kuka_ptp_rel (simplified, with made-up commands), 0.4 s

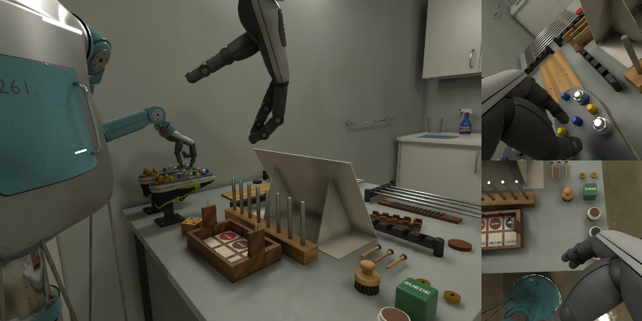R joints 84 18 -70 82 -84 95 -115, 413 -6 423, -72 23 -66, 69 19 -70, 96, tips 15 -12 123, 21 106 124, 4 106 125. L joints -37 17 67 115 44 -69 -1, 127 625 215, 0 0 -100, -71 -70 0, 12, tips 16 -28 124, 16 -65 125, 7 -43 74. Torso joints 477. Base. Camera 482 -394 416, -13 97 -18, 99 13 -4

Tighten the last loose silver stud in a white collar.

L: PTP_REL {A1 8.38, A2 -3.04, A3 -1.83, A4 4.23, A5 -21.85, A6 -9.51, A7 22.40}
L: GRIP(11.1)
